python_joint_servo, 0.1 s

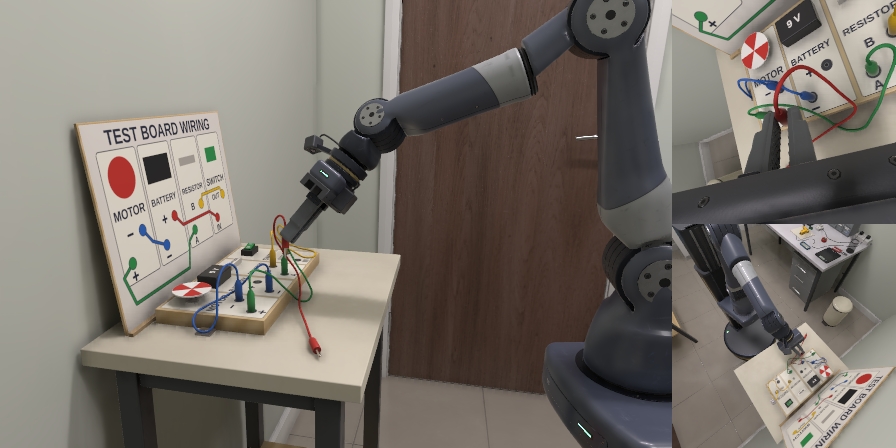R joints 17 23 89 34 37 -15, 599 -90 125, 64 15 -75, -26 -88 -40, 10. Torso joints 361. Base. Camera 552 686 349, -3 -97 -26, -100 3 1
arm.servo_j([0.303, 0.394, 1.550, 0.594, 0.639, -0.263])
arm.gripper.move(0.010)
torso.move(0.361)
base.move(0.000, 0.000, 0.000)

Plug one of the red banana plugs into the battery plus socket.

arm.servo_j([0.298, 0.441, 1.520, 0.501, 0.540, -0.419])
arm.gripper.move(0.000)
